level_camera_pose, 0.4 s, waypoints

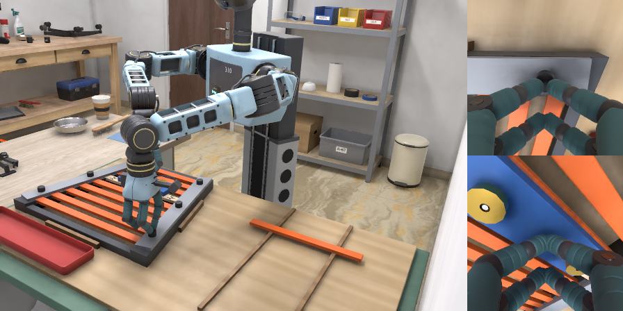R -223 512 1074, 10 93 -35, 97 0 26, 0, tips 18 -2 129, 19 6 129, -19 4 130, -19 -4 130. L -182 516 823, 1 100 0, -30 0 -95, 2, tips 18 9 128, 19 -9 129, -19 -5 127, -19 4 127. Base. Camera 587, 2 38 93, 100 -4 0
R444628518510593465597500526000t500500500i500500500m500500500r500500500 L454629456501600500470500405002t500500500i500500500m500500500r500500500 B500500500

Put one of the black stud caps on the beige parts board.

R444631518510593464597500526000t501536468i500453447m500454444r500546445 L454626455500600500470500405017t500511503i500490502m500486503r500515503
